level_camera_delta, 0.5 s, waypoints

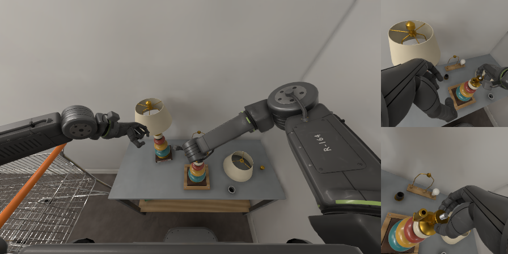R 42 547 320, -1 100 -1, 43 1 90, 22, tips 11 21 104, 20 57 105, 5 56 105, -8 33 53, -17 33 48. L -161 385 279, 64 72 -25, -3 -31 -95, 23, tips 13 -15 91, 14 -64 91, 5 -37 63, -8 -33 55, -18 -33 50. Base. Head 0 48. Camera 857, 0 74 67, 100 0 0

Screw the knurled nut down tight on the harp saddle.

R500499501501429500505t500497500i500502500m500503501r500500501l500500501 L500500500500500500501t500500500m500500500r500500500l500500500 B500500500
